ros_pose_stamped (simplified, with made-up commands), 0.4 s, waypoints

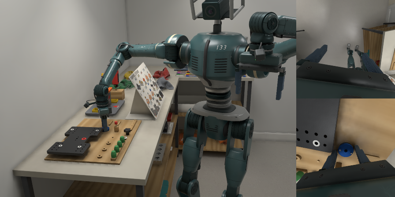R 332 -507 30, 0 0 -100, -62 -79 0, 56. L 476 325 392, 0 0 -100, 0 -100 0, 110. Base. Camera 1353 554 673, -76 -56 -32, -58 81 -4
right_pose: {position: {x: 0.3316, y: -0.5075, z: 0.0299}, orientation: {x: 0.945, y: -0.326, z: 0.003, w: 0.001}}
right_gripper: {position: 0.0559}
left_pose: {position: {x: 0.4763, y: 0.3251, z: 0.3919}, orientation: {x: -1.000, y: 0.000, z: 0.000, w: 0.000}}
left_gripper: {position: 0.1100}
base: {forward: 0.0000, left: 0.0000, turn_left: 0.000}

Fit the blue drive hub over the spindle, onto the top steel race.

right_pose: {position: {x: 0.3314, y: -0.5075, z: 0.0222}, orientation: {x: 0.945, y: -0.326, z: 0.003, w: 0.001}}
left_pose: {position: {x: 0.4763, y: 0.3253, z: 0.3918}, orientation: {x: -1.000, y: 0.000, z: 0.000, w: 0.000}}
